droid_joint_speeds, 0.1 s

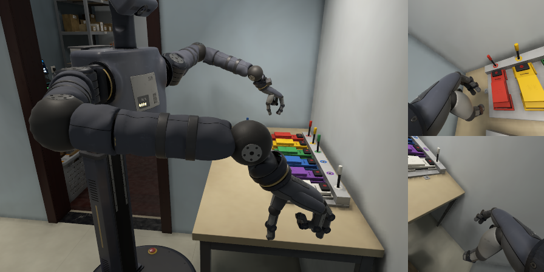R joints 90 47 -96 74 98 -48 -11, 671 -261 982, 0 -1 -100, 82 57 0, 79, tips 15 0 125, 24 93 126, 6 94 126, -10 40 66, -21 39 60. L joints 56 106 -72 105 60 -49 61, 399 632 970, 1 1 -100, -72 -69 -2, 30, tips 15 -24 124, 24 -69 125, 6 -70 126, -10 -40 66, -21 -40 59. Torso joints 706. Base. Camera 730 -745 1346, -44 83 -34, 89 46 -1

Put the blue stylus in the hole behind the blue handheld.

[0.00, 0.00, 0.00, -0.01, 0.01, 0.00, -0.01, 0.17, 0.000, 0.000, 0.000, 0.000, 0.000, 0.000, 0.000, 0.000, 0.000, 0.000, 0.000, 0.000, 0.000, 0.000, 0.000, -0.03, 0.84, -0.43, 0.72, -0.18, 0.47, 0.26, 0.69, 0.000, 0.000, 0.000, 0.000, 0.000, 0.000, 0.000, 0.000, 0.000, 0.000, 0.000, 0.000, 0.000, 0.000, 0.000, 0.000, 0.000, 0.000, 0.00]
